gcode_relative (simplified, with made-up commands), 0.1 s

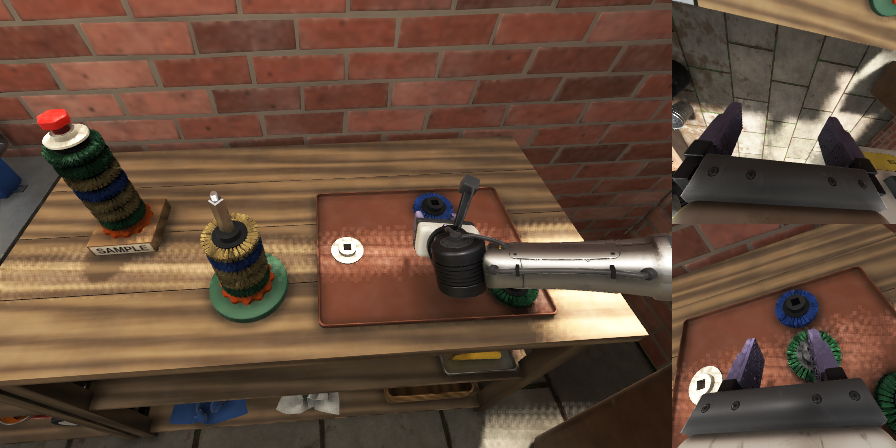R 633 -221 94, 85 -13 -50, -16 -99 0, 56. L 330 400 346, 0 0 -100, 0 -100 0, 94. Camera 237 -5 580, 64 -4 -77, -6 -100 0

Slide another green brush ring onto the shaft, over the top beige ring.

T1 G91 G1 X3.0 Y-10.7 Z-5.6 A0.0 B0.0 C-0.4 S55.5
